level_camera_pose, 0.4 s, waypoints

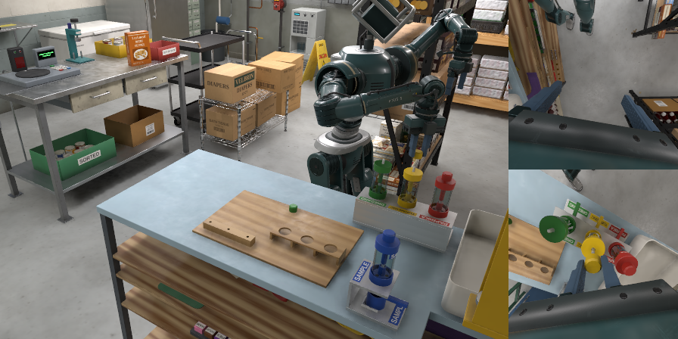R 522 569 1201, 0 100 -1, 99 1 13, 29. L 828 510 1689, 0 100 0, 72 0 69, 110. Base. Camera 861, 1 47 88, 100 -1 0
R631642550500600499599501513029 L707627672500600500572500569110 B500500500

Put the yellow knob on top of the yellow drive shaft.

R631646551500600499599500513001
